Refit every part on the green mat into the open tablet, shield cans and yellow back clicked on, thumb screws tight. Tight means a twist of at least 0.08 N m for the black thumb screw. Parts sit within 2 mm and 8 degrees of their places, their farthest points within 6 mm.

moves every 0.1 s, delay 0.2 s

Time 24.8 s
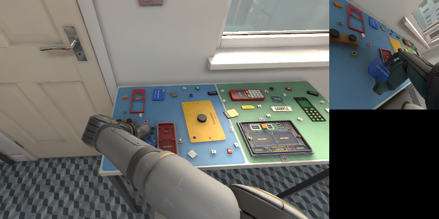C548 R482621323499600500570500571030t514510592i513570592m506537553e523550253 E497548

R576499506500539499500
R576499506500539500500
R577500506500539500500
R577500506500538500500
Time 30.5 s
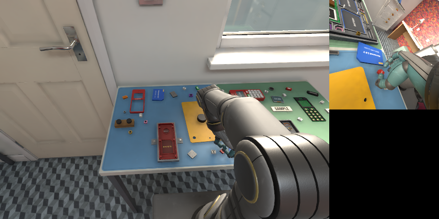C548 R553630319500600500561500421012t514522591i515557592m506536563e535547269 E497548

Ri499500500
hold
hold
Rt500501500i500499500
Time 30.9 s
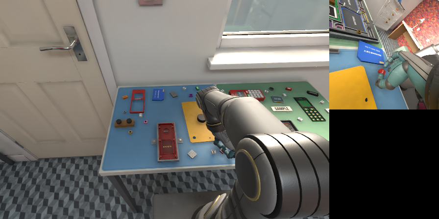C548 R553631319500600499561500421012t514522591i514557592m506536563e536547270 E497548

Rt500505500i500495500
hold
Ri501495500
Ri501495500
Rt500501500i501495500
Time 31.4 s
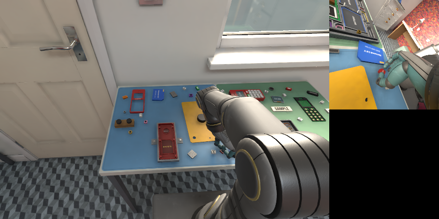C548 R553631319500600500561500421006t514526591i515553592m506536563e536547270 E497548

Rt500502500i500495500
Rt500499499i500499499m500500499
Rt501502498i501497497m500500498
Rm500500497
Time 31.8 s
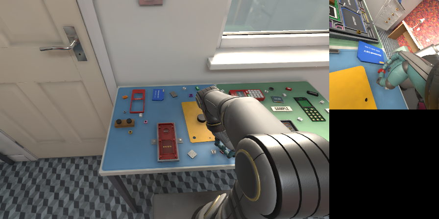C548 R553631319500600500561500421004t514527591i515549593m506536563e536547270 E497548

Rt501504499i501496499m500500497
Rm500500497
Rm500500497
Rt500504498
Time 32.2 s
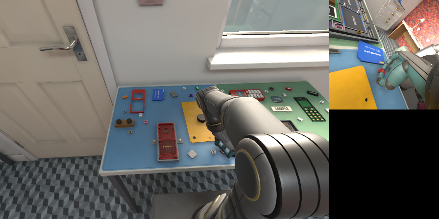C548 R553631319500600500561500421004t515526590i516548591m506536559e536547270 E497548

Rm500500497
R501499501
R501495501
R504490502500499500500
R511482504500495500500m500501499
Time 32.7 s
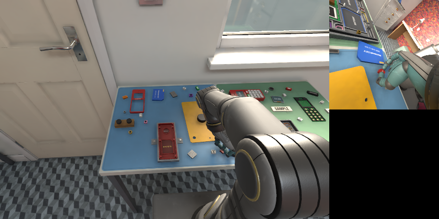C548 R553631319500600500561500421004t515526591i516548592m506537556e536547270 E497548

R523477506500491500500
R540477510500484500500
R556481513500478500500
R568487513500473500500
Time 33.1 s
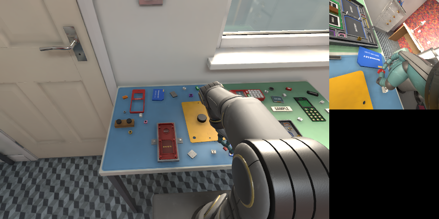C548 R556626320500600500565500424004t515526590i516548592m506537555e534547267 E497548

R574492510500470500500
R577496506500468499500
R578499501500466499500
R577500496500464499500
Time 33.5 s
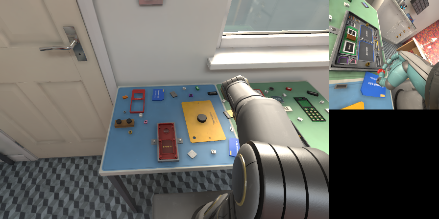C548 R576621324499600500583501444004t515526590i516548592m506537554e533547266 E497548

R571502492501465499500
R560507490501468499500
R546511491501474499500
R529514494500483499500
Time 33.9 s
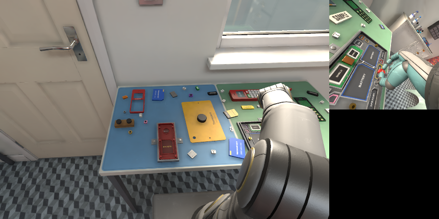C548 R602621324499600499598501481004t515526590i516548592m506537554e535547265 E497548

R515513498500491499500
hold
R502504500
hold
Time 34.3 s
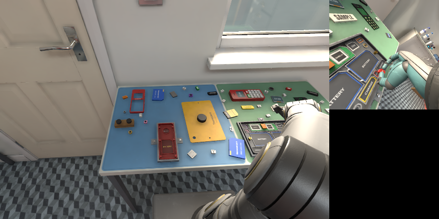C548 R614625321499600499600501504004t515526590i516548592m506537554e538547266 E497548

hold
hold
R500502501501501500500
R500505500
R500506500
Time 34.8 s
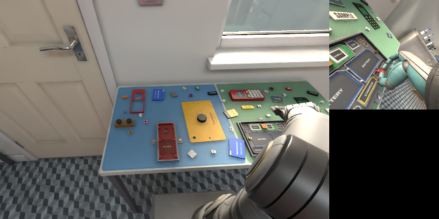C548 R614626321500600500600500505004t515526590i516548592m506537554e538547266 E497548

R500507500
R500506501
R500505501
R500503501
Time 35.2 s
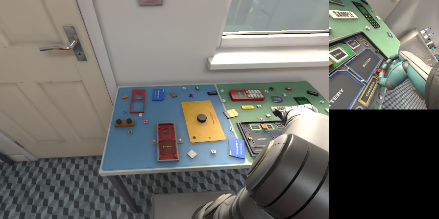C548 R614627321500600501600500504004t515526590i516548592m506537554e538547266 E497548

R499503501
hold
R498502502
R498501503
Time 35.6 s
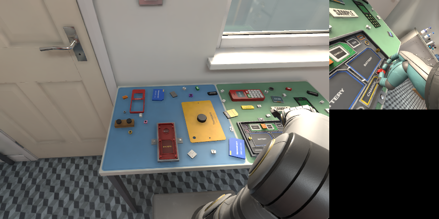C548 R614628321500600501600500504004t515526590i516548592m506537554e539547267 E497548

R498501503
hold
hold
R500500501
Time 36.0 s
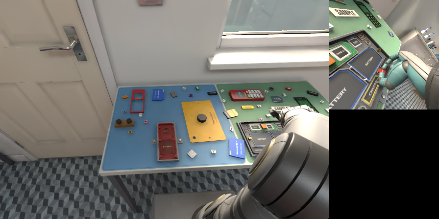C548 R613629321500600500600500504004t515526590i516548592m506537554e539547267 E497548

R501500500
hold
Rt502504499i500496498
hold
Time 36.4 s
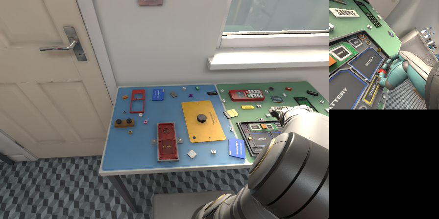C548 R613629322500600501600500504004t514526590i516548592m506537554e539547267 E497548

hold
hold
Rt500503499i500497499
R500499501t500501500i500499500
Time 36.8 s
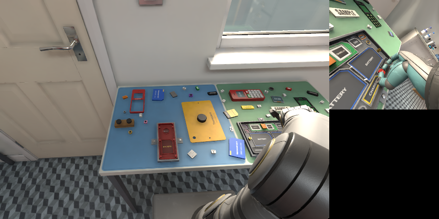C548 R614629321500600501600500504004t515526591i515548592m506537554e539547267 E497548

R500498501t500499500i500501500
R500497501t500498500i500502500
R500495501t500497500i500503500
R499493501500501500500t499493500i499509500m500499504
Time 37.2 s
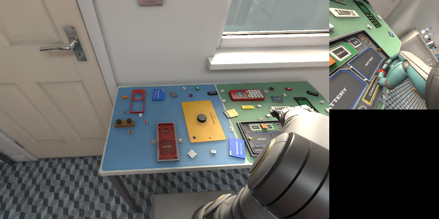C548 R614629321500600501600500504005t515526591i515548592m506537554e539547267 E497548

R491488502500502500500t498489501i498513499m500500505
R480485503500505500500t499493500m500500505e483501494
R463485506500508500500t499497499m500500504e476501492
R449489508499510500500
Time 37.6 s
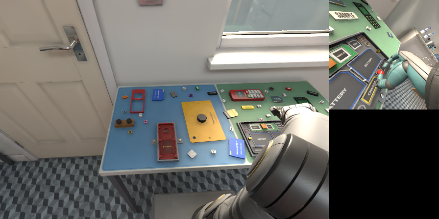C548 R613626322500600501600500503016t514519591i514557592m506537558e538547266 E497548

R438494508499512500500m500500502
R432498506499513500500
R430500502500513500500
R431501499500512500500
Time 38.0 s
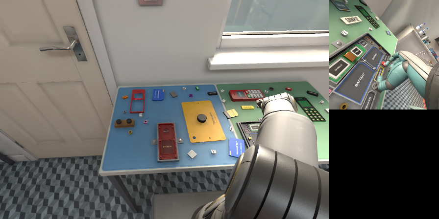C548 R598622324500600500600500493022t514516590i514563591m506537561e530547263 E497548

R440501497500510501500
R451503496499508501500
R466505497499505501500
R480507499500503501500
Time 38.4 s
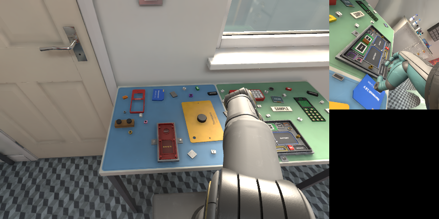C548 R575622324501600501598499479022t514516590i514563591m506537562e523549258 E497548

R491505500500502501500
R497503500
hold
hold
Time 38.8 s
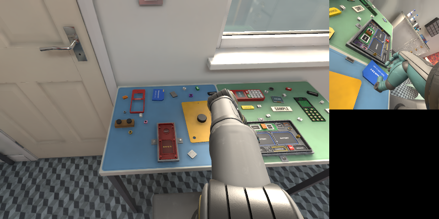C548 R566624323501600500597499474022t514516590i514563591m506537562e522550256 E497548

hold
R500501501
R500503501
R500505500500499500500
R500506500
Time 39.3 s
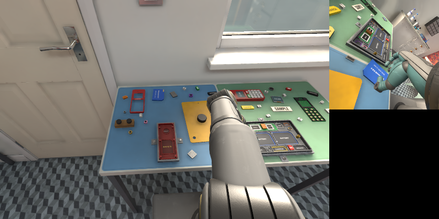C548 R566625323500600500596500474022t514516590i514563591m506537562e522549256 E497548

R500506500
R500506500
R500506500
R500506500
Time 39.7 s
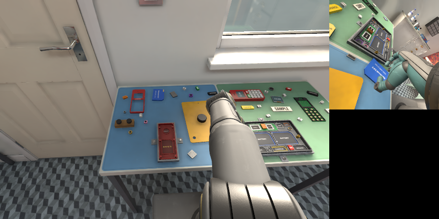C548 R566626323500600500597500475022t514516590i514563591m506537562e522549257 E497548

R500506501500499501500
R500506501
R500506501
R501505500
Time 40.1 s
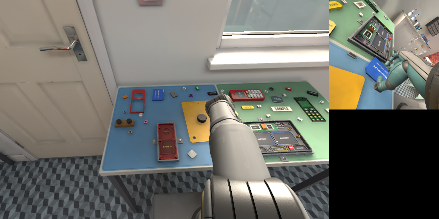C548 R566628323500600500597500475022t514516590i514563591m506537562e523549257 E497548

R501505500
R501504500
R500503501
R500503501
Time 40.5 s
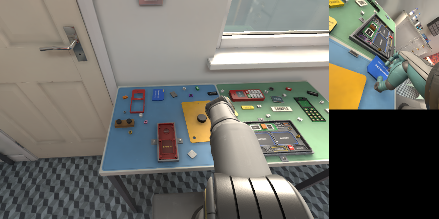C548 R566630323500600500597500475022t514516590i514563591m506537562e523549258 E497548

hold
R501500501i500500501
hold
hold
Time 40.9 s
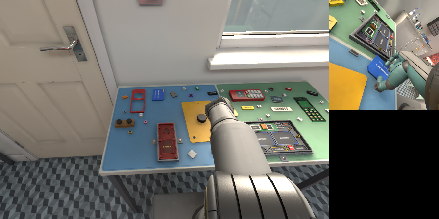C548 R566631323500600500597500475022t514516590i514563590m506537562e523549258 E497548

R500500501i500500501
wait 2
R499501500
R498501499
R496501498
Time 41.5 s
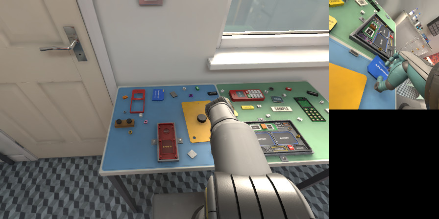C548 R566631323500600500597500475022t514516590i514563591m506537562e523549258 E497548

R494501497
R492501496
R490501495
R490501495
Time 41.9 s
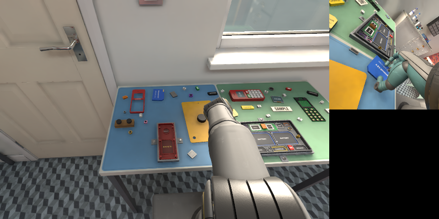C548 R564631322500600500597500476022t514516590i514563591m506537562e523549257 E497548

R492501495
R494501496
R495500497
R497499499
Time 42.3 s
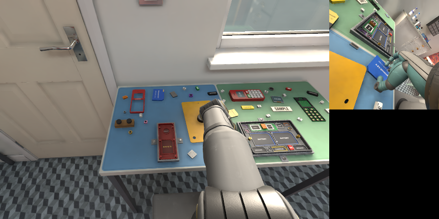C548 R561631320500600500597500476022t514516590i514563591m506537562e521550255 E497548

R499497500
hold
hold
hold
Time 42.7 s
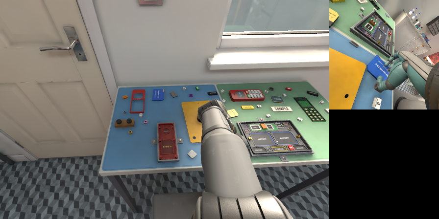C548 R560630320500600500597500476022t514516590i514563592m506537562e520550254 E497548

hold
R500493500t498495501i499506500
R500487500t499490505i499511504
R501483500499500500500t499490506i499511505
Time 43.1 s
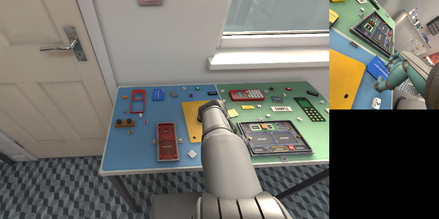C548 R560630320500600500597500475022t513515590i514563592m506537562e520550254 E497548

R502485500t500493504
R503490500
hold
hold
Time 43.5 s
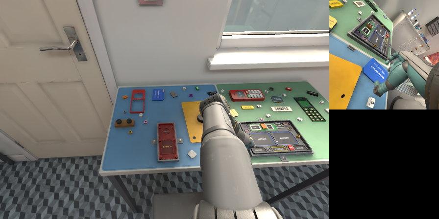C548 R560625319500600500597500475038t512505596i512575597m506537562e519551252 E497548

hold
R500500501
hold
R500501501500501500500
R501503502
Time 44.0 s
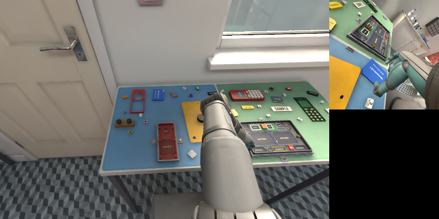C548 R561624319500600499597500475039t512504596i512575597m506537562e519551251 E497548

R502505503500502500500
R502506503
R502506503
R501506503500501499500
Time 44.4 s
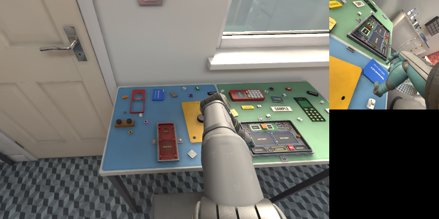C548 R561625320500600500597500474039t512504596i512575597m506537562e520551252 E497548

R501506502
R501506502500501500500
R501506502
R501507501
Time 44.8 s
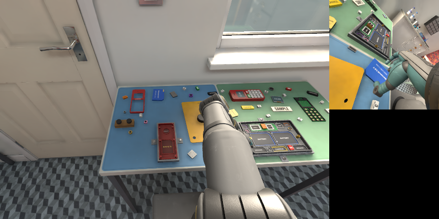C548 R561627321501600500596499473039t512504596i512575597m506537562e521550254 E497548

R501507501
R501506500
R500504501
hold
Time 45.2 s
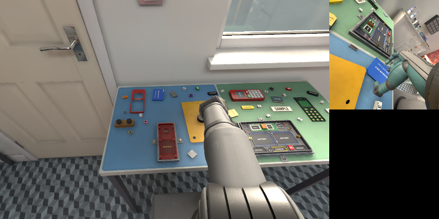C548 R561630321500600499596500473039t512504596i512575597m506537562e522550256 E497548

R500501501
hold
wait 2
R501501500t500503497i500497497
R501502500t500505495i500495495
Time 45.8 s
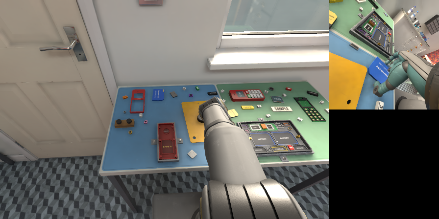C548 R561630321500600500596500473039t512504596i512575597m506537562e522549256 E497548

R501503501i500495495
R500503501t501504497i501495497
Rt501505499i501495499
Rt500502500i500498500
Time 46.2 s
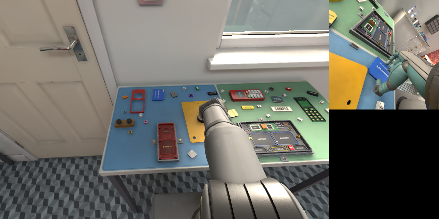C548 R561631321500600500596500473032t512509591i513570592m506537562e522549257 E497548

Rt500503500i500496500m500500498
Rm500500497
hold
Rm500500497
hold
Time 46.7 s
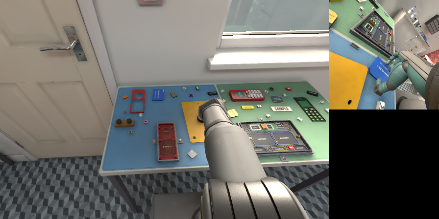C548 R561631321500600500596500473031t513510591i513570592m506537560e522549257 E497548

hold
R501498500
R502493500500501500500
R508484502500505500500
R516477504500511500500t500505499i501495499m500500498
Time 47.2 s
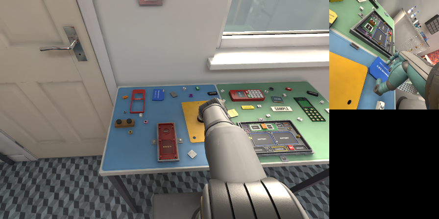C548 R561631321500600500596500473031t513510591i513569592m506537557e522549257 E497548

R532476508500522500500
R546479511500531500500t500506499i501494499m500500498
R558485514500539500500t500507499i501492498m500500498
R564491515500542500500
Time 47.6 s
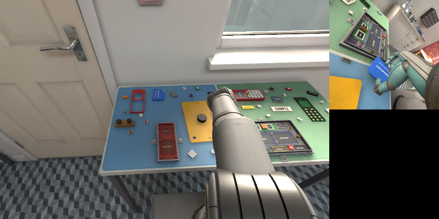C548 R568624322500600500591500458031t513510591i513570592m506537556e524549259 E497548

R566496515500544500500
R567499514500544499500m500501498
R565501514500544499500
R562504513500542499500
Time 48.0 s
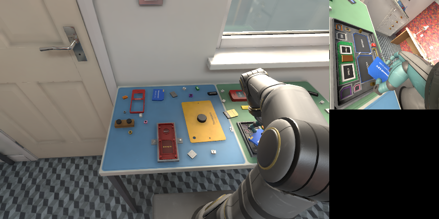C548 R588620327499600500560501420031t513510592i513570592m506537554e545548274 E497548

R554508512500536499500
R543512509500529499500e541532525
R528513506500519499500
R515512503
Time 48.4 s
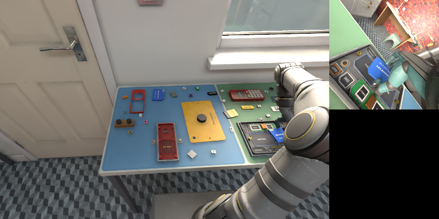C548 R608622331499600500517500402031t513510592i513570592m506538552e566557287 E497548

R506508502500504500500
hold
R500501501500500500500
hold
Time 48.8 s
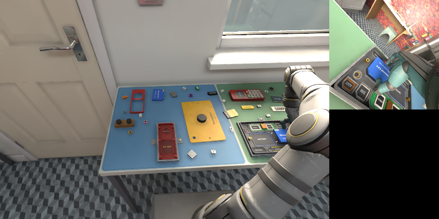C548 R614626332500600500505500400031t513510592i513570592m506538552e574563291 E497548

hold
hold
hold
R499500500
hold
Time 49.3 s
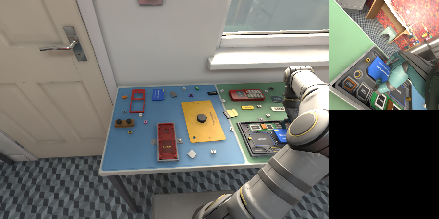C548 R614626333500600500505500400031t513510592i513570592m506538552e574564291 E497548

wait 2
R499501500
R499503501
R499504501500499500500
R500505501
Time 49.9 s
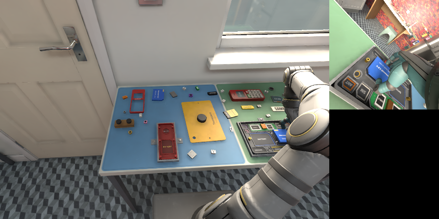C548 R613626332500600500505500400031t513510592i513570592m506538552e574563291 E497548

R500505500
R500504500
R500503499
hold
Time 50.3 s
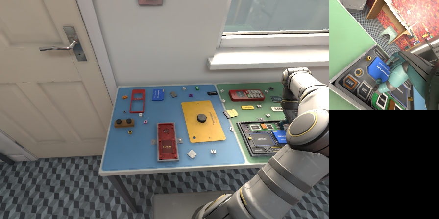C548 R613628333500600500506500400031t513510592i513570592m506538552e574564291 E497548

R500501498
hold
R501500499
hold
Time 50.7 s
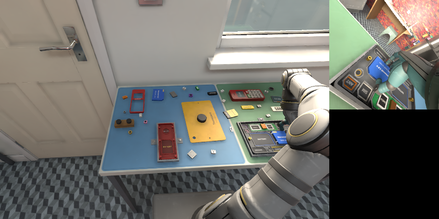C548 R613629332500600500506500400031t513510592i513570592m506538552e574564291 E497548

R502500500
R502500501
R502500501
R501500502
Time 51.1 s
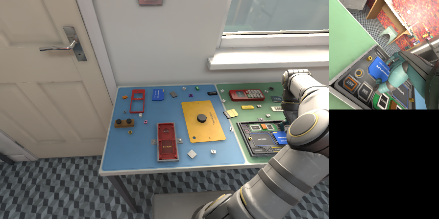C548 R614629332500600500506500400031t513510592i513570592m506538552e574564291 E497548

R500500501
hold
R499500500
hold
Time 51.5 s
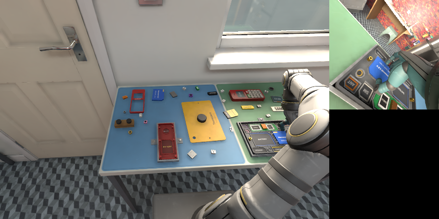C548 R614629332500600500506500400031t513510592i513570592m506538552e574564291 E497548

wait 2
R500499500t499506498i501493498
R500498500t499503499i500497499
R500497500t500499500i500500501
R500496500t500498500i500501502
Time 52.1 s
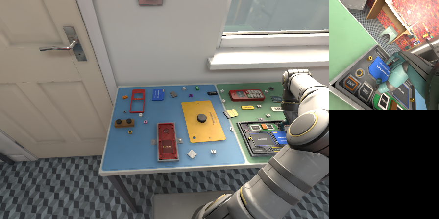C548 R614629332500600500506500400031t513510592i513570592m506538552e574564291 E497548

R500494500t500497500i500502503
R498491501t501496502m500499503
R492486504500498500500i500501500m500499505
R483482509500494499500t500499502
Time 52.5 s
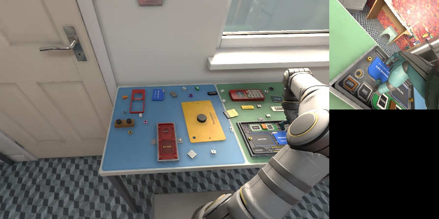C548 R614628332500600500506500400033t513509591i513571594m506538552e574564291 E497548

R468481516500489498500m500500505
R455484522500484497500m500500505
R443489527501481496500e477487501
R437494531501478496500
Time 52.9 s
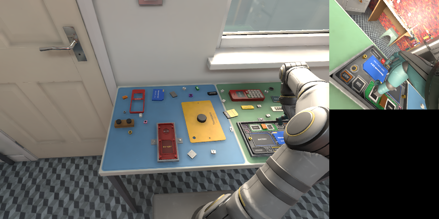C548 R609623335501600500511500401036t513506594i513572594m506537558e570561291 E497548

R434498532502477496500m500500501
R433499533502477496500t500500499
R433500532502477496500
R433499532502477496500
